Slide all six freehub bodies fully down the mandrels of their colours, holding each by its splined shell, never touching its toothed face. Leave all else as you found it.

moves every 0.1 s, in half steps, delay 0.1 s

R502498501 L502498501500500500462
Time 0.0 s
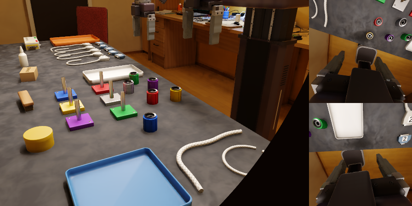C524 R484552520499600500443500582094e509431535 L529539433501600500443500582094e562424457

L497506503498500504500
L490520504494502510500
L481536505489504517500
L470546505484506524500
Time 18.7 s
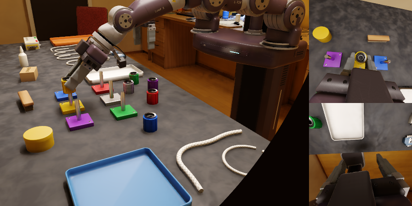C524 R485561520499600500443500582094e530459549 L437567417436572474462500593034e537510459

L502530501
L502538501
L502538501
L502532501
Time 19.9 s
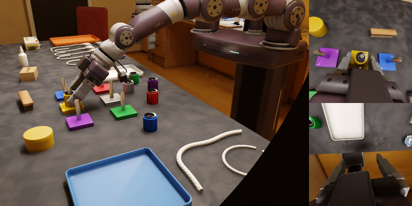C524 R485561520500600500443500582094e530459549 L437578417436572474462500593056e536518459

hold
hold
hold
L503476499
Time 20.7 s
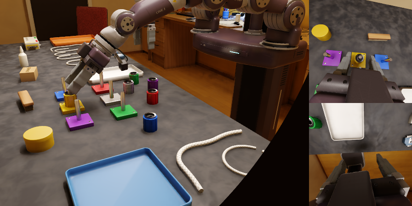C524 R485561520500600500443500582094e530459549 L439567418435571474462500593056e538509460

L581474551501502498500
L596492561501504498500
L596500561501504498500
L596502561501504498500
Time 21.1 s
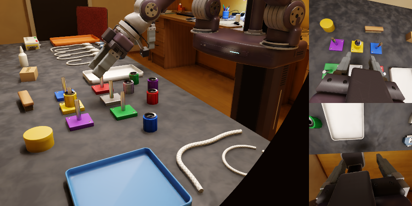C524 R485561520500600500443500582094e530459549 L456561429435571475464500593056e548485465

L594502560501504498500
L594502560501506498500
L595502563501506498500
Re500498500 L593502562501506498500e559466531
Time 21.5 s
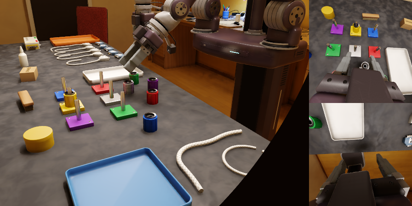C524 R485561520500600500443500582094e530460549 L479561444433571477468500595056e564469474

L587506557501506498500
L570522546
L549538533501504498500
L527542518
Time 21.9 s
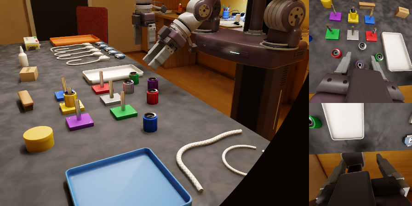C524 R485561520500600500443500582094e530459549 L494565454433571479471500596056e571467478

L510534506
L503518503
hold
hold
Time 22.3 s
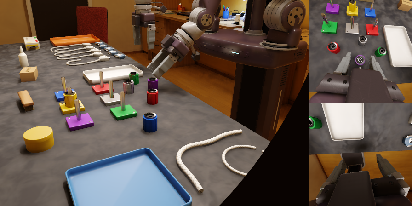C524 R485561520500600500443500582094e530459549 L495570455433572480471500596056e569469477

hold
hold
L501512503
L500528504500502500500
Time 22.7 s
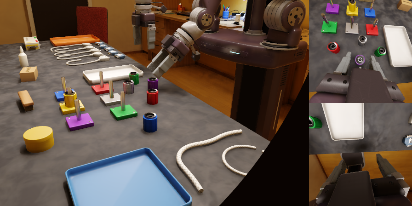C524 R485561520499600500443500582094e530459549 L495571455433572480471500596056e568470477

L501536503
L502538501
L502528501
L502516501500500500500
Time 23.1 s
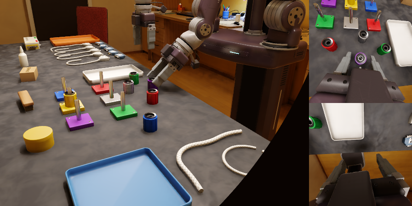C524 R485561520499600500443500582094e530459549 L495579455433572481472500596056e563475476

L504508502
hold
hold
L502498501500500500460
L502498501500500500460
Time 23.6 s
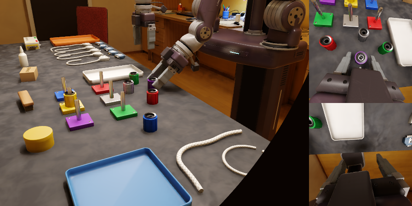C524 R485561520499600500443500582094e530459549 L495580456433572481472500596056e563476476

L502498501500500500460
L502498501500500500490
L502498501500500500490
L502498501500500500490
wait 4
L502478501
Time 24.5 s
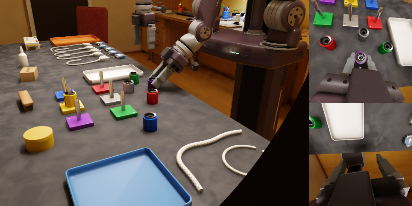C524 R485561520499600500443500582094e530459549 L495580456433572481472500596034e563476476

L500454500
L501430498
L495412491500498500500
L477422467500494500500
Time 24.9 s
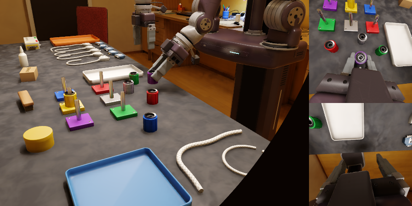C524 R485561520500600500443500582094e530459549 L495571455433572481472500596034e568470477

L457444441500490500500
L442470424500488500500
L438488418499488502500
L437494416499488502500
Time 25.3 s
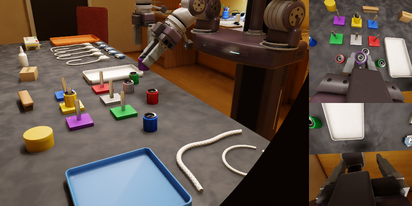C524 R485561520499600500443500582094e530459549 L485559442435573476465500594034e567468473

L440496415499488502500
L441496413499488502500
L439496412499490502500
L439496412499492502500
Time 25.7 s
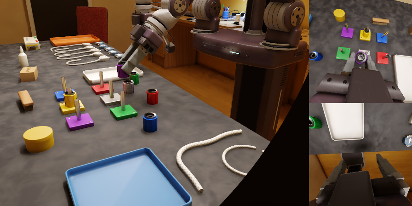C524 R485561520499600500443500582094e530459549 L473559426437573471458500591034e559475467

L438496414498492504500
L437496416498492504500
L438498418497492501500
L445498428497494501500
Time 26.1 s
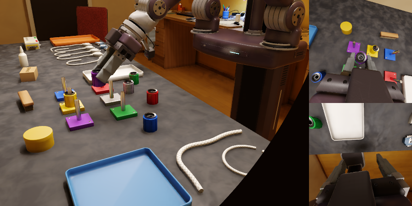C524 R485561520499600500443500582094e530459549 L459559407439573468453499588034e550488457

L456502443498494504500
L475510466498496504500
L489518485
L497512497
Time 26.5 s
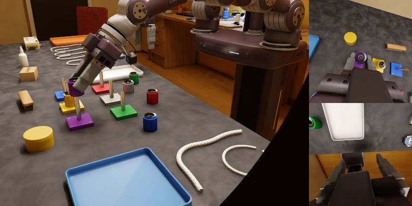C524 R485561520499600500443500582094e530459549 L449560395441573465449500586034e543506451

hold
hold
hold
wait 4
L505502504
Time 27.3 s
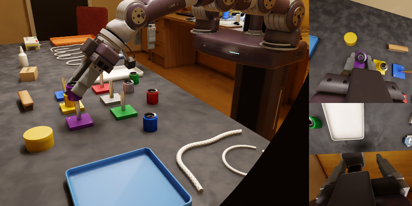C524 R485561520499600500443500582094e530459549 L449562394440572465449500586034e542509450

L506508507
L505508504
L504508502
L502508501
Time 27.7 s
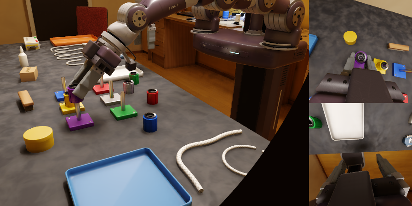C524 R485561520499600500443500582094e530459549 L449564395440572465449500586034e542509450

L502506501
L502506501
L504508502
hold
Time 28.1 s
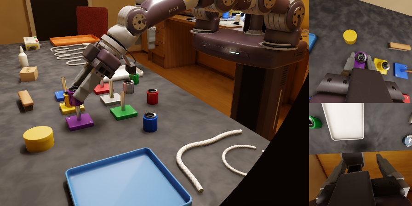C524 R485561520499600500443500582094e530459549 L449566395440572465449500586034e542510450

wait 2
L502496501
hold
L502500501
L502514501
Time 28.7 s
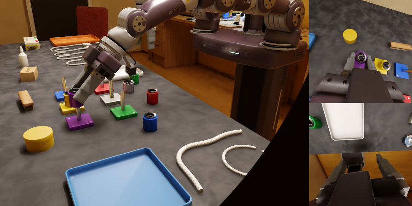C524 R485561520499600500443500582094e530459549 L449567395440572465449500586034e542510450

L502528501
L502538501
L502538501
L502532501
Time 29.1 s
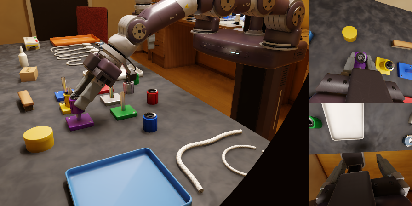C524 R485561520499600500443500582094e530459549 L449573395440572465449500586034e541515450

L502520501
L502508501
hold
hold
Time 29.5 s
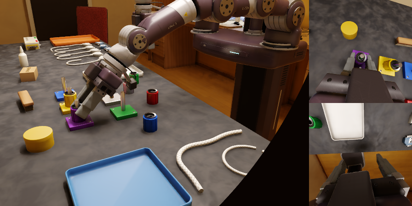C524 R485561520499600500443500582094e530459549 L449577395440572465449500586034e541516450

L502502501500500500522
hold
hold
hold
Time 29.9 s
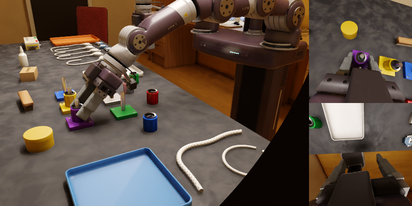C524 R485561520500600500443500582094e530459549 L449578395440572465449500586056e541517450

hold
hold
hold
L502480501
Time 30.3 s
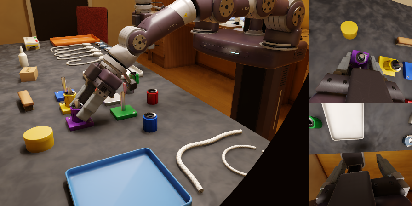C524 R485561520499600500443500582094e530459549 L449578395440572465449500586056e541517450

L504458500
L511436500
L522424498500498500500
L550438495499494502500
